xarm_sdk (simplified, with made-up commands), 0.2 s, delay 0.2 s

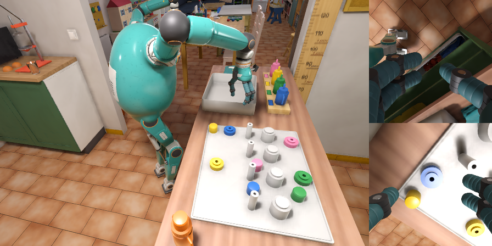R 253 -508 1009, 2 -1 -100, 8 -100 1, 70, tips 0 -44 145, 12 43 147, -12 43 147. L 333 329 1096, -1 0 -100, 100 8 -1, 19, tips 0 19 145, 12 -17 147, -12 -17 147. Base. Camera -287 -1105 1475, 32 73 -61, 89 -45 -6
right.set_servo_cartesian([253.2, -507.9, 1009.3, 179.4, -0.9, 4.4])
right.set_gripper_position(470)
right.move_thumb(0.0, -44.1, 145.4)
right.move_index(11.5, 42.5, 146.7)
right.move_middle(-11.5, 42.9, 146.8)
left.set_servo_cartesian([332.6, 328.8, 1096.1, -179.2, 0.2, 94.9])
left.set_gripper_position(127)
left.move_thumb(0.0, 18.7, 145.4)
left.move_index(11.5, -17.2, 146.7)
left.move_middle(-11.5, -17.2, 146.7)
base.move(0.0, 0.0, 0.0)

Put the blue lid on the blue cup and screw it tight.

right.set_servo_cartesian([209.1, -512.5, 917.6, 179.8, -0.3, 19.3])
right.set_gripper_position(472)
right.move_thumb(0.0, -44.4, 145.4)
right.move_middle(-11.5, 43.3, 146.7)
left.set_servo_cartesian([332.9, 328.6, 1096.6, -179.2, 0.2, 94.9])
left.set_gripper_position(124)
left.move_thumb(0.0, 18.8, 145.4)
left.move_index(11.5, -17.3, 146.7)
left.move_middle(-11.5, -16.4, 146.8)
base.move(0.0, -0.2, 0.0)
